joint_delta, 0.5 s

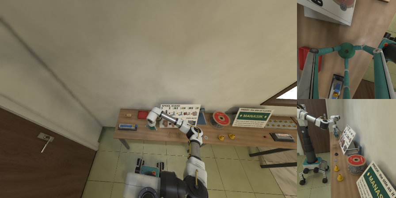R joints 66 21 -78 93 -120 93 79, 494 30 840, 11 -2 -99, -98 17 -12, 48, tips 0 -29 199, 26 16 199, -27 15 199. Torso joints 388. Base. Camera 69 7 1906, 60 9 -79, 14 -99 0

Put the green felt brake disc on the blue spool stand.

R524704484728423442426485t500509498i489493497m512493497 B500500500
